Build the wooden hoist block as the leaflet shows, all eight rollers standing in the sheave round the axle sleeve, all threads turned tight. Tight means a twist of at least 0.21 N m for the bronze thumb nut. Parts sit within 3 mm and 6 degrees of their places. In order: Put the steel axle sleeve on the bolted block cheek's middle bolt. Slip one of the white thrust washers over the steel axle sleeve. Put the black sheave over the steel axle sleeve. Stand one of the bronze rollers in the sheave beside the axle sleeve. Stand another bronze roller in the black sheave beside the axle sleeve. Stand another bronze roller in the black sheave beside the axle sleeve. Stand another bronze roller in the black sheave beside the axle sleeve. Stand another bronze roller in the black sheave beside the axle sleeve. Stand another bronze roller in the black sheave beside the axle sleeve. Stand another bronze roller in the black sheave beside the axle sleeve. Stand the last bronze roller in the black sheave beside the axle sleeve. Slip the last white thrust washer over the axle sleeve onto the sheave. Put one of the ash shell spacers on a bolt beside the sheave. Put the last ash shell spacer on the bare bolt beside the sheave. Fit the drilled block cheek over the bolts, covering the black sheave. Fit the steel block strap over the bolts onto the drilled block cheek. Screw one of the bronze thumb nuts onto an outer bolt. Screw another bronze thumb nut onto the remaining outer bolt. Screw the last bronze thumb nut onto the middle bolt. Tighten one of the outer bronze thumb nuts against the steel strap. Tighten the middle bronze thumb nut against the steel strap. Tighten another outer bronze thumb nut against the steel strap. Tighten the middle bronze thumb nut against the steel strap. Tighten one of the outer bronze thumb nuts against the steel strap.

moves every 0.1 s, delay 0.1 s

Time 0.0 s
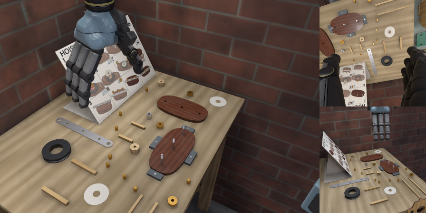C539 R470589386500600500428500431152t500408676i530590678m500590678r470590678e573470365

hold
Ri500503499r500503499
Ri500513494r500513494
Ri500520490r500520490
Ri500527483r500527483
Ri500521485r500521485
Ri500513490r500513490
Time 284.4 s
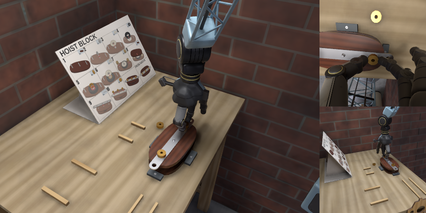C539 R524652418500600499563501578022t500477676i530595676m500522678r470594676e543491351

R499499499500545500500
R499499500501546501500e487514478
R499500500501545501500
R500499500500544500500
R500499501500544500500e489516483
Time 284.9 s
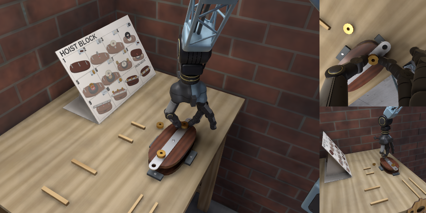C539 R524652418500600500600500502022t500477676i530595676m500522678r470594676e536499340

R500500500500544500500
R500499500500543501500e489516483
R500499500500542501500
R500500500500542500500
R500500501500542500500e491516487
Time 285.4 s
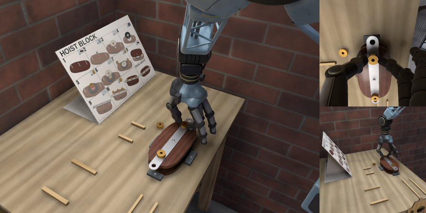C539 R524652418500600500563500422022t500477676i530595676m500522678r470594676e531507331

R499499500500539500500
R500499500500524500500
hold
hold
hold
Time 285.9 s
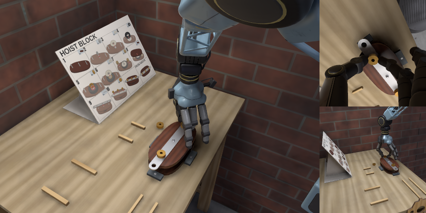C539 R524652418500600500538500407022t500477676i530595676m500522678r470594676e529511328

R500499500500500500500
R500499500500499500500t500505499i500499500m500491497
R500499500500490500500t500502500i500499500m500497499e502497502
R500499500500480500500t500499500i500501500m500501500
R500500500500469500500i500501500e506490508
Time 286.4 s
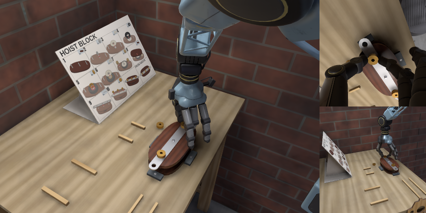C539 R524652418500600500552500414024t500476676i530595676m500523678r470594676e529510329

R500500500500461500500
R501500500500458500500t500499500m500501500e508485513
R501499500500458500500t500497500m500503500
R501499500500458499500
R500500500500457499500
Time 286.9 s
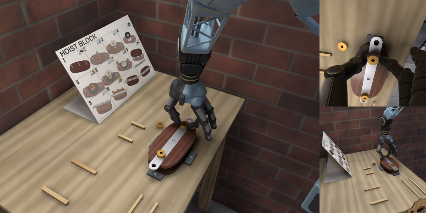C539 R524652418500600500597500476030t500473676i530596676m500527679r470594676e534502336

R501500500500456500500i500509495r500510495e511486516
R501499500500456500500t500499500i500517491r500519489
R501499500500456500500i500520488m500499500r500520488
R500499500500455500500i500516489r500518488
R501500500500454500500i500511491r500511492e512487518
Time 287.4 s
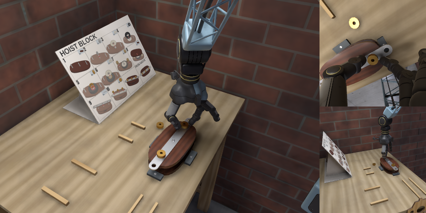C539 R524652418500600500582500558031t500472676i530616664m500527679r470616664e541493347

R501500500500454499500i500508493r500508494
R501500500500454499500
R501499501500454500500i500503497r500503498
R501499501500453500500
R501500500500452500500
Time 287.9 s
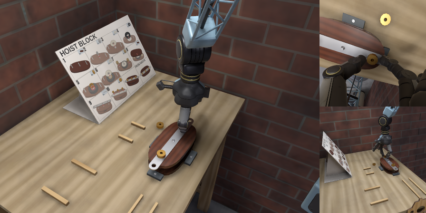C539 R524652418500600500505500600031t500472676i530624657m500526679r470624658e548487358

R500500500500452500500r500502498e514492520
R501499501500451499500
R500499500500449499500
R500500501499448499500
R500500502499447500500
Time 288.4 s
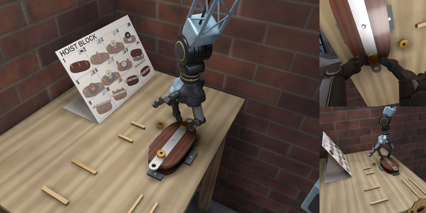C539 R524652419501600500420501561031t500472676i530624657m500526679r470623659e556483370

R500499501500446500500
R500499500500445500500
R499500500500444500500e514497520
R499500501500443500500
R500500500500443500500
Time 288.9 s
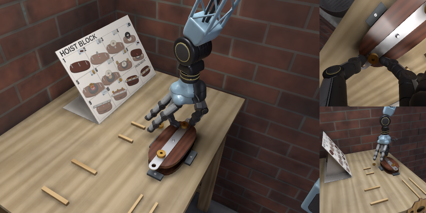C539 R524652419500600500409500458031t500472676i530624657m500526679r470623659e565481382

R500500500500443500500
R500500500500443499500
R499500500500444499500e513501520
R499500499500444500500
R500500499499443500500
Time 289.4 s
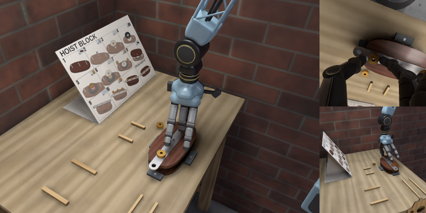C539 R523652419500600501496501400031t500472676i530624657m500526679r470623659e573481394

R500500500499447500500e515503521
R500500500500468500500
R499500499500490500500
hold
hold
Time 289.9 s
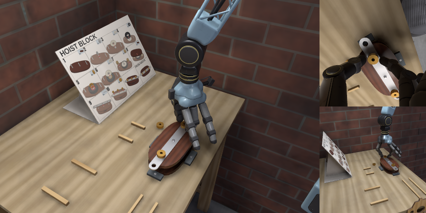C539 R523652419500600500546500411031t500472676i530624657m500526679r470623659e577482399

hold
hold
Rt500504500m500495500r500502498
R501500500500502500500t500506500m500494500
R501500500500503500500m500494500
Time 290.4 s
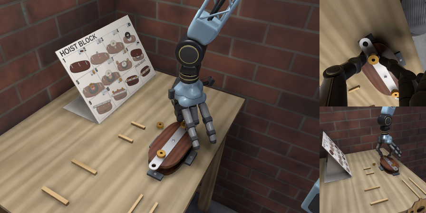C539 R524652419500600500544500410026t500475676i530624657m500524679r470623659e577481399

R500500500500505500500t500506500m500499499
R500500501500512500500t500502499i500500501m500495498r500502498
R500500500500521500500t500505498i500498502m500490496r500499500
R500500500500537500500t500507497i500493506m500484495r500496504
R500500501500551500500i500493506r500493505
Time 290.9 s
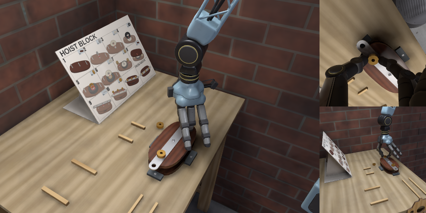C539 R524652419500600500510500400023t500477676i530622659m500523678r470618663e574481396

R500499501500556500500i500492506r500493505
R501499501501556500500i500492506m500486496r500492506
R501499501501557500500i500492506r500492505
R501499500500557500500i500492505r500493505e484500476
R501499501500557501500i500492505
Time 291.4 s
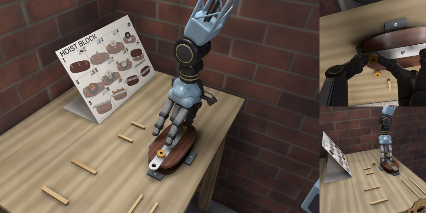C539 R524652419500600500416500446022t500477676i530610668m500523679r470607671e566481384

R501499501500557500500i500492505m500486495r500496502
R501499500500556500500i500492505r500501499
R501500500500556500500i500492504r500502499
R501499500500555500500r500498501e482505474
R501499500500554500500i500496502r500498501
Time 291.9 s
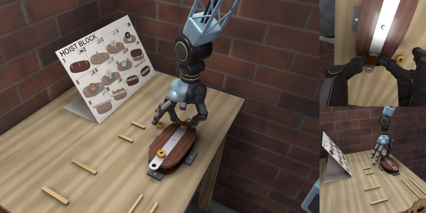C539 R524652419500600499413500549022t500477676i530598675m500522679r470606672e558482372

R501499499500553500500i500497501r500499500
R501499499500552500500r500498501
R500499499500551500500
R500500499501550500500r500496502
R500499499500549500500e484510474
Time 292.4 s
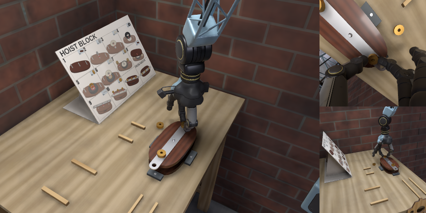C539 R524652418500600500494500600022t500477676i530595676m500522679r470602674e549486360

R500499499500548500500
R499499499500547500500r500498501
R499499499500546500500
R499499500500546501500e486513478
R499499500501545501500
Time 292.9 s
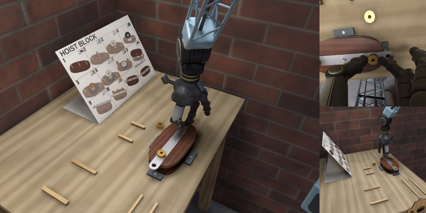C539 R524652418499600499575501566022t500477676i530595676m500522679r470599675e541493347

R500499500500544500500
R500500500500544500500
R499500500500543500500
R500499500500543500500e488516480
R500499500500544500500
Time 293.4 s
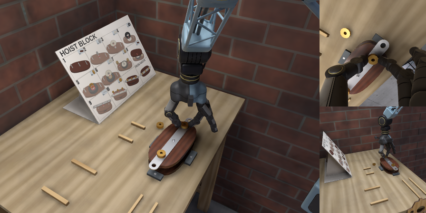C539 R524652418500600500599500488022t500477676i530595676m500522679r470598675e535501337

R499500500500543500500
R500500501500542500500e489516485
R500501501500542501500
R499501500500543500500
R499501500500541500500e491517487
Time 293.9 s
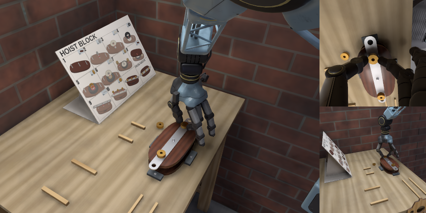C539 R524652418500600500558500419021t500477676i530595676m500522678r470598675e530509329

R501502501500526500500
R500502501500509500500
hold
hold
R500500500500500500500
hold
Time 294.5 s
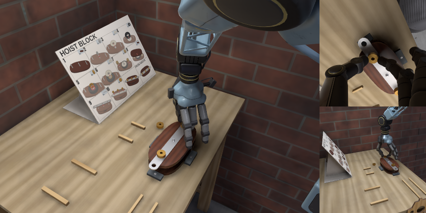C539 R523652418500600500537500407021t500478675i530595676m500522678r470598675e529512327

hold
hold
R500500500
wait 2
Rt500503499i500504498m500493498r500501499
Ri500508496r500504497
R501501501500499500500t500502499i500503499m500496499r500502499
R501502501500496500500t500501500i500496502m500499500r500499501
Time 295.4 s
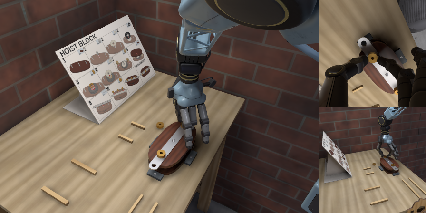C539 R523652418500600500538500408021t500477675i530600674m500521678r470601673e529511327

R502503501500490500500t500499500m500500499
R501502501500483500500m500500499
R501501501500474500500t500499500
R501500500500465499500t500499500m500501500e506489509
R501499500500459499500t500495500i500502499m500504500r500502499
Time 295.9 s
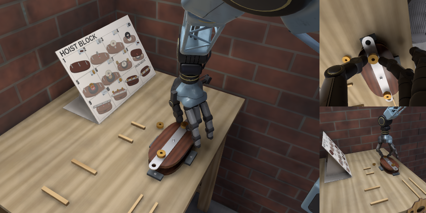C539 R524652418500600500571500430025t500475676i530595676m500524678r470599675e531507331

R500497499500457500500t500492500i500515492m500507500r500513492e510484512
R500494500500456500500i500520489m500505500r500516490
R501492500500455500500t500496500i500520488r500516489
R501491500500454500500t500499500i500515489r500514490e515480514
R501491500500454499500i500509492r500510492
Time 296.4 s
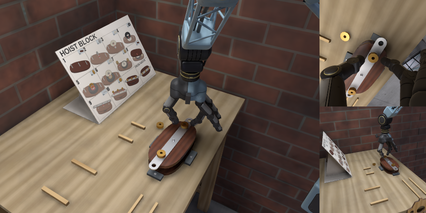C539 R524649418499600500600501508038t500468676i530619662m500530678r470618663e538497339

R501490499500454499500i500505496r500506495
R501490500500454500500r500503497
R501492501500454500500
R501494501500453500500i500505496e516485517
R500496500500460500500
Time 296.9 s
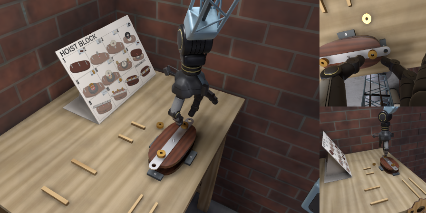C539 R524645418500600500555500583038t500468676i530623659m500530678r470624657e547486348

R500498500500479500500i500502498
R501500500500494500500
R500500500
hold
hold
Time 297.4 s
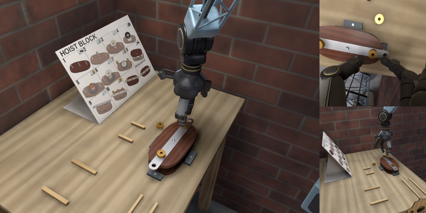C539 R524644418499600500538500593038t500468676i530625657m500530678r470624657e549485350

R494497504500499500500
R487497508500497500500
R475505516500493499500
R464517523500489499500
R460527525500487500500
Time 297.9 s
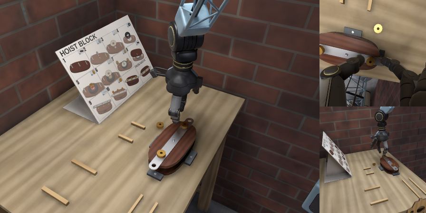C539 R511648426501600500526500597038t500468676i530625657m500530678r470624657e543491354

R465530522500488501500
R478526514500492501500e482526516
R490520506
R497511501
hold
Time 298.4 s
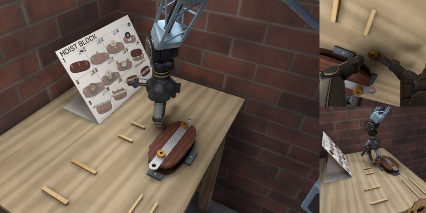C539 R503659431501600499516501599038t500468676i530625657m500530678r470624657e535503361

hold
hold
R500508500
R500514500
R500516500
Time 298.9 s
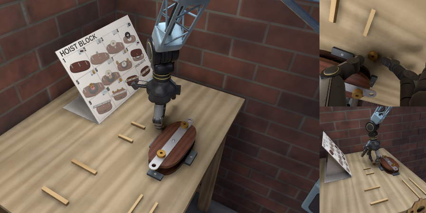C539 R503662431500600500516500599038t500468676i530625657m500530678r470624657e534505362

R500512500
R501506500
hold
hold
R500500500
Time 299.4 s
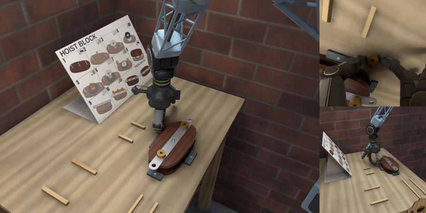C539 R503665431500600500516500599038t500468676i530625657m500530678r470624657e533507364

Rt500501500m500498500
Rt500505500m500495500
hold
Rt500505500m500495500
Rt500505500m500495500
Rt500505500m500495500
Rt500505500m500499500
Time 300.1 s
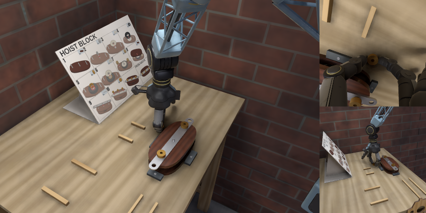C539 R503665431500600500516500599025t500475676i530625657m500523678r470624657e533507364

Rt500502499i500499501m500496498r500499501
Rt500503498i500494505m500492497r500494505
Ri500493506r500493506
R500499500t500504499i500492506m500492498r500492506
R499491499t500505499i500492506r500492506
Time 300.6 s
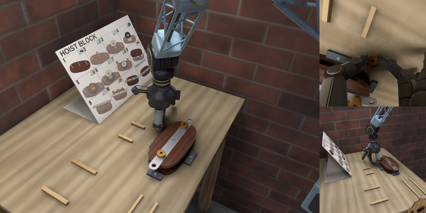C539 R503665431500600500516500599024t500475675i530618663m500522678r470618663e533507364

R498482495i500492506r500492506
R494474483i500492505r500492505
R490469471500499500500i500492505r500492505
R492473466500495500500i500493504r500492505
R498482468500491500500i500493504r500493504e511482475
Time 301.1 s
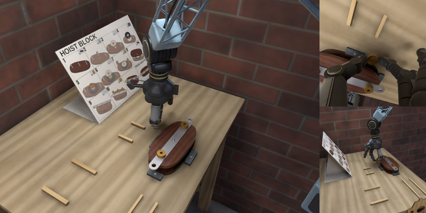C539 R500652420499600500513500599023t500475676i530606671m500522678r470605671e538497353

R503489476500486500500
R505493481500482499500
R507494484500481499500
R509495485499481500500
R511496486499481500500
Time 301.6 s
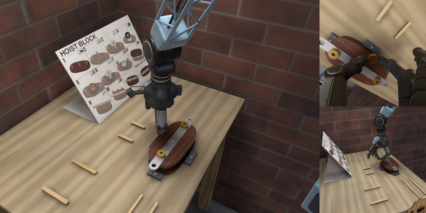C539 R504648408499600500477500597023t500475676i530601673m500522678r470601673e545489349

R512497488500482499500
R513497489500482499500
R514499489500481500500
R515500491499482500500
R514502494499485500500
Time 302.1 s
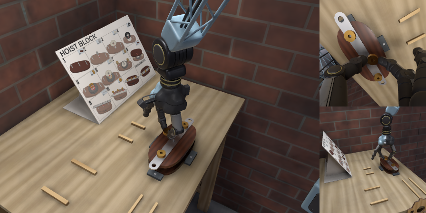C539 R511647403500600500448500585023t500475676i530601673m500522678r470601673e552483352

R511505495500490499500
R509508497500496499500
R505506498500499500500
hold
hold
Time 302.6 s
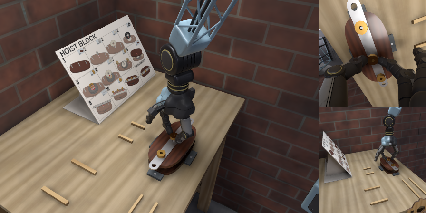C539 R514650402500600500440500580023t500475676i530601673m500522678r470601673e553482355

hold
hold
R500501500
R499503500
hold
R500502500
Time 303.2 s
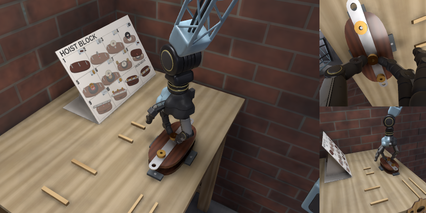C539 R514651402500600500440500580023t500475676i530601673m500522678r470601673e552483355

R500501500
R500502500
R500502500
hold
R500499500
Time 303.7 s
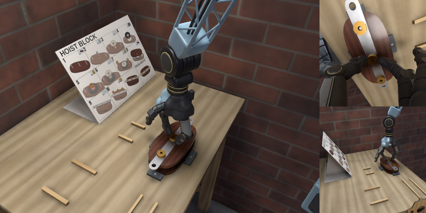C539 R514651402500600500440500580023t500475676i530601673m500522678r470601673e552483355

hold
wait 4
R500500500500509500500
R500500499500520500500
R500500499500533500500
R500500499500544501500
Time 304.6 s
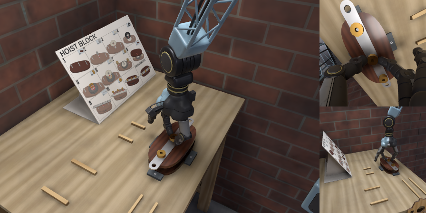C539 R514651402500600500466500594024t500475676i530601673m500522678r470601673e550484351

R500500499500549501500t500504499i500501499m500493498r500501500
R500500499500550500500r500501499e487511472
R500500499500550500500r500501499
R499500499500549500500
R499500499500547500500i500501500m500493498e488514474
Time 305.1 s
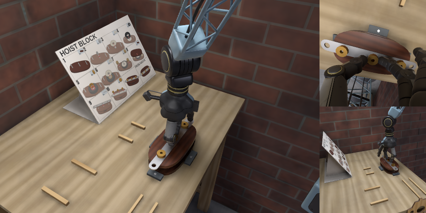C539 R514651401500600500549500587024t500476676i530602673m500523678r470602673e544490338

R499500500500546501500
R499499500500545501500e489515476
R500499500500545500500
R499500499500544500500
R499500500500543500500
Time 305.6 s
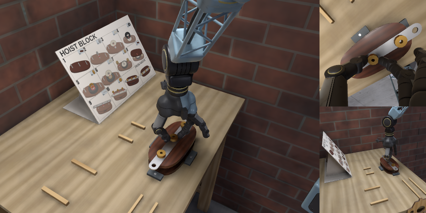C539 R514651401500600500598500518024t500476676i530603673m500523678r470602672e538498325

R500500500500543500500
R499500500500543500500e491517481
R499500500500543501500
R500500501500542501500e492516484
R500500501500542500500r500501500
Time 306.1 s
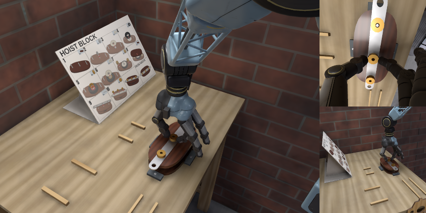C539 R514651401500600500575500433023t500476676i530603673m500523678r470602672e534506316

R499500500500542500500
R500500500500532500500
R501500501500515500500
hold
hold
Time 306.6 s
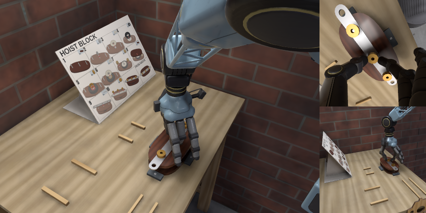C539 R513651401501600500537500407023t500476676i530603673m500522678r470603672e532511312

R502501500500490500500t500502499m500495498e500499502
R502502500500479500500t500501500m500498500
R502502501500468500500t500499500m500501500
R501501501500460500500e506487513
R501500500500457499500t500499500m500501500
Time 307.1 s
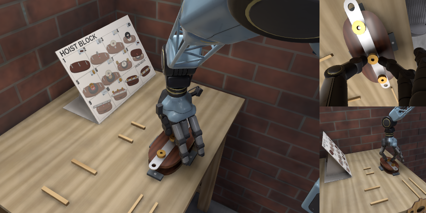C539 R514652402500600500568500427025t500475676i530603673m500524678r470603672e533507316

R500499499500458499500t500499500
R500499500500458500500t500497500m500503500
R501500500500457500500e508485516
R501500500500457500500
R500499500500456500500i500509495r500509495
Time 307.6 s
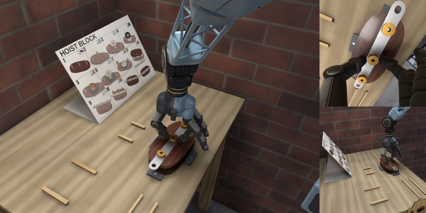C539 R514652401500600500600500501031t500472676i530603673m500527678r470603672e538499325

R501499501500456500500i500515490r500515490e509485518
R501499500500456500500i500515490r500515489
R500500499500456499500i500512491r500511491
R501500501501455499500i500508493r500507494
R501500501500455500500r500505496
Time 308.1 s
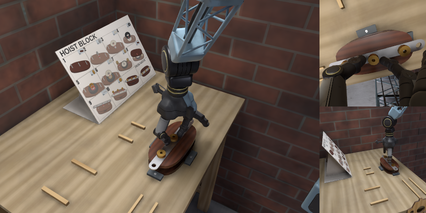C539 R514652401500600501558499582032t500472676i530622659m500527679r470621659e543491336

R501499500500454500500i500503497e511488523
R500499500500453500500i500503497
R500500500500452500500i500503497
R501500501500451499500i500503497
R501500501500451499500i500503497
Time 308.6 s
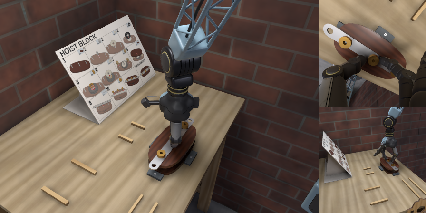C539 R514652402499600500480499598032t500472676i530619662m500527679r470625657e549485350

R499499500500450500500i500503497e511493523
R500499501499448500500i500503497
R500500501500447499500i500503497
R500500501500446500500i500503497
R500500500500445500500
